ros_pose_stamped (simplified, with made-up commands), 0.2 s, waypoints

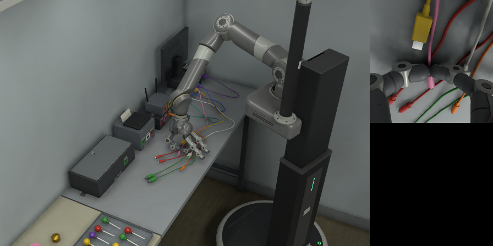R 392 316 5, -12 10 -99, -91 -42 7, 0, tips 0 -15 156, 30 124 157, 0 8 160, -30 124 157. Base. Camera -971 1521 1523, 60 -54 -60, -66 -75 1
pose: {position: {x: 0.3920, y: 0.3157, z: 0.0054}, orientation: {x: -0.839, y: 0.539, z: 0.075, w: 0.009}}
gripper: {position: 0.0000}
thumb: {thumb_x: 0.0000, thumb_y: -0.0155, thumb_z: 0.1562}
index: {index_x: 0.0303, index_y: 0.1245, index_z: 0.1566}
middle: {middle_x: 0.0000, middle_y: 0.0076, middle_z: 0.1603}
ring: {ring_x: -0.0303, ring_y: 0.1244, ring_z: 0.1573}
base: {forward: 0.0000, left: 0.0000, turn_left: 0.000}

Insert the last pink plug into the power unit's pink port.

pose: {position: {x: 0.3918, y: 0.3145, z: 0.0026}, orientation: {x: -0.838, y: 0.540, z: 0.076, w: 0.007}}
thumb: {thumb_x: 0.0000, thumb_y: -0.0115, thumb_z: 0.1562}
index: {index_x: 0.0303, index_y: 0.1195, index_z: 0.1617}
middle: {middle_x: 0.0000, middle_y: 0.0016, middle_z: 0.1563}
ring: {ring_x: -0.0303, ring_y: 0.1194, ring_z: 0.1613}
